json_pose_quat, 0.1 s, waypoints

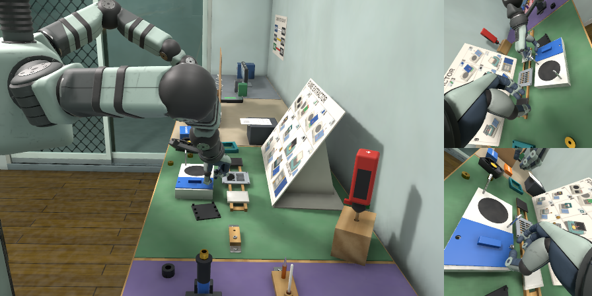R 458 -175 38, -4 12 -99, 88 47 2, 9, tips 15 24 91, 14 55 92, 5 36 62, -8 34 55. L 528 11 126, 0 0 -100, -20 98 0, 20, tips 12 -23 105, 20 -55 106, 5 -56 105, -9 -34 56. Base. Camera -9 -966 495, 49 79 -36, 85 -52 3
{"right": {"position": [0.458, -0.175, 0.038], "rotation": [0.050, -0.513, -0.856, -0.040], "gripper": 0.009, "thumb": [0.015, 0.024, 0.091], "index": [0.014, 0.055, 0.092], "middle": [0.005, 0.036, 0.062], "ring": [-0.008, 0.034, 0.055]}, "left": {"position": [0.528, 0.011, 0.126], "rotation": [0.001, -0.099, 0.995, 0.001], "gripper": 0.020, "thumb": [0.012, -0.023, 0.105], "index": [0.020, -0.055, 0.106], "middle": [0.005, -0.056, 0.105], "ring": [-0.009, -0.034, 0.056]}, "base": [0.000, 0.000, 0.000]}

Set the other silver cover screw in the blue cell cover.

{"right": {"position": [0.459, -0.175, 0.038], "rotation": [0.045, -0.509, -0.859, -0.041], "middle": [0.005, 0.036, 0.063], "ring": [-0.008, 0.034, 0.056]}, "left": {"rotation": [0.002, -0.104, 0.995, -0.002], "thumb": [0.012, -0.023, 0.104], "index": [0.020, -0.056, 0.105]}}
